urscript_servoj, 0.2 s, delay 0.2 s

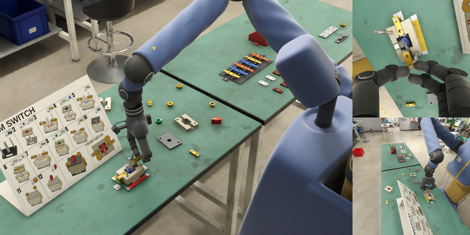R joints 120 6 -114 107 -60 31 -147, 603 138 61, -15 -1 -99, 92 -35 -14, 1, tips 0 -14 159, 15 14 161, -15 4 157. Torso joints 559. Base. Camera -404 939 1236, 57 -54 -62, -69 -72 0
servoj([2.1007, 0.0973, -1.9925, 1.8745, -1.0446, 0.5473, -2.5735])
rq_move(253)
set_thumb([0.000, -0.014, 0.159])
set_index([0.015, 0.014, 0.161])
set_middle([-0.015, 0.004, 0.157])
set_torso([0.559])
set_base([0.000, 0.000, 0.0000])

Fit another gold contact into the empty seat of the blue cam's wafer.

servoj([2.0879, 0.0975, -1.9988, 1.8790, -1.0385, 0.5280, -2.5714])
rq_move(255)
set_thumb([0.000, -0.008, 0.155])
set_index([0.015, 0.005, 0.156])
set_middle([-0.015, 0.005, 0.157])
